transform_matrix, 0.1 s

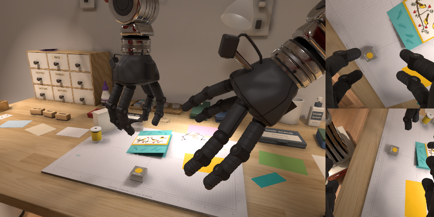R 501 105 158, -49 48 -73, 50 84 22, 126, tips 18 -74 147, 18 74 147, -18 74 147, -18 -74 147. L 461 269 127, 0 0 -100, 95 31 0, 54, tips 18 36 147, 18 -34 147, -18 -34 147, -18 34 147. Camera 317 -121 305, 44 83 -33, 89 -46 2
right matrix: -0.713 0.503 -0.489 0.501 0.259 0.837 0.483 0.105 0.651 0.217 -0.727 0.158; gripper: 0.126; thumb: 0.018 -0.074 0.147; index: 0.018 0.074 0.147; middle: -0.018 0.074 0.147; ring: -0.018 -0.074 0.147
left matrix: -0.315 0.949 0.000 0.461 0.949 0.315 0.001 0.269 0.000 0.001 -1.000 0.127; gripper: 0.054; thumb: 0.018 0.036 0.147; index: 0.018 -0.034 0.147; middle: -0.018 -0.034 0.147; ring: -0.018 0.034 0.147

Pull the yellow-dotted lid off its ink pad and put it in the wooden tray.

right matrix: -0.645 0.556 -0.524 0.505 0.264 0.806 0.531 0.110 0.717 0.204 -0.667 0.144
left matrix: -0.564 0.826 -0.001 0.462 0.826 0.564 0.001 0.241 0.001 0.000 -1.000 0.102; gripper: 0.052; thumb: 0.018 0.034 0.147; index: 0.018 -0.033 0.147; middle: -0.018 -0.033 0.147; ring: -0.018 0.033 0.147
